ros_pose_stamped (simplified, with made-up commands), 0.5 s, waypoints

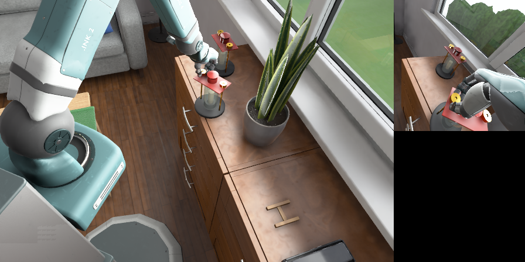R 622 -122 161, 5 14 -99, 89 -45 -1, 16, tips 15 30 124, 22 64 125, 4 59 125. Base. Camera -91 -354 810, 56 19 -80, 36 -93 3
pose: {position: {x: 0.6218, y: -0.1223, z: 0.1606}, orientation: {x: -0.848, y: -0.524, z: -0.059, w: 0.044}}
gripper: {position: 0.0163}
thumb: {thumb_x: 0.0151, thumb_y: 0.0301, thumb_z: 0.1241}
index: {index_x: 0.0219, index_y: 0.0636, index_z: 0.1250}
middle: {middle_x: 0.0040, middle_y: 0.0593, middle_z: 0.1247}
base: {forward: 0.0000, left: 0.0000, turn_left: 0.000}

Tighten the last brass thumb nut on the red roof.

pose: {position: {x: 0.6216, y: -0.1228, z: 0.1599}, orientation: {x: -0.849, y: -0.522, z: -0.060, w: 0.046}}
gripper: {position: 0.0358}
thumb: {thumb_x: 0.0149, thumb_y: 0.0214, thumb_z: 0.1243}
index: {index_x: 0.0208, index_y: 0.0713, index_z: 0.1250}
middle: {middle_x: 0.0043, middle_y: 0.0737, middle_z: 0.1254}
base: {forward: 0.0000, left: -0.0001, turn_left: -0.001}
